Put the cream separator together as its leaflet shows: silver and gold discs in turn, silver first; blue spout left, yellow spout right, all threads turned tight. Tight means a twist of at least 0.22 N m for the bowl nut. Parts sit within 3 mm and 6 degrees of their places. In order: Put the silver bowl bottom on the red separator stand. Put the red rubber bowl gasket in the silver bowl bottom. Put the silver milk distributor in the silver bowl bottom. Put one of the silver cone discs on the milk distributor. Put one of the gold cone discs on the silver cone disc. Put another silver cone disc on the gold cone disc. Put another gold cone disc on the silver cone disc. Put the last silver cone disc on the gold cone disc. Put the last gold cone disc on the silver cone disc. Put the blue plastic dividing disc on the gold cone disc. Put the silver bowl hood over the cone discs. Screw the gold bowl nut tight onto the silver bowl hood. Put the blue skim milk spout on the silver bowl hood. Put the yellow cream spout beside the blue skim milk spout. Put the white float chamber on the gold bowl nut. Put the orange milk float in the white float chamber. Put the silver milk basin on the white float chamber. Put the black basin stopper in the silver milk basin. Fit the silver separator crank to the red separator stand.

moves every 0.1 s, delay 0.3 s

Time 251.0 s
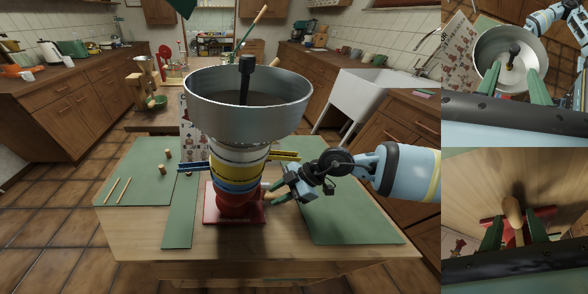C542 R545615310443582500500500400038e631546261 L491501306577562513517500402044e395516275 E500542

R524464500
R518473500
R511484500
R505494500
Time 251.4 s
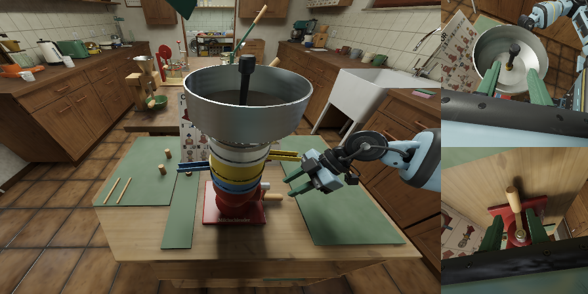C542 R555600310443582500500500400038e636542252 L491501306577562514517500402044e394516275 E500542

R501499500
hold
hold
hold
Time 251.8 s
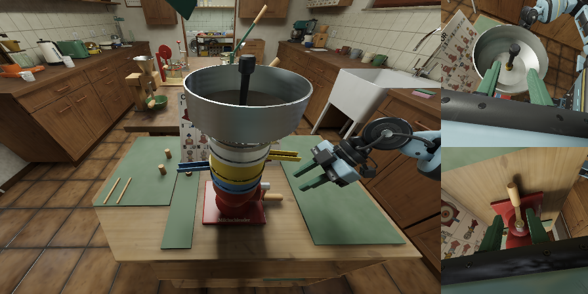C542 R558596310443582500500500400038e637542250 L491501306577562513517500402044e394516275 E500542

hold
hold
hold
hold
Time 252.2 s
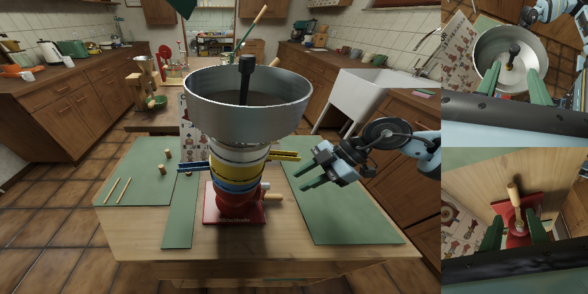C542 R558596310443582500501500400038e637542250 L491501306577562514517500402044e394516275 E500542

hold
hold
hold
hold
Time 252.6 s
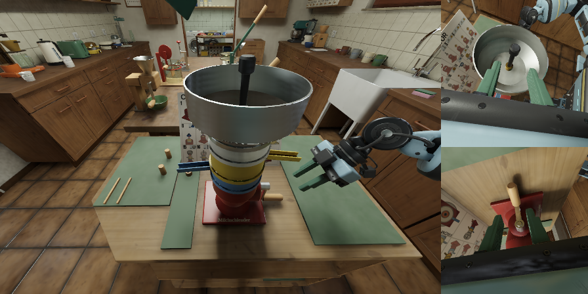C542 R558596310443582500501500400038e637542250 L491501306577562514517500402044e394516275 E500542

done
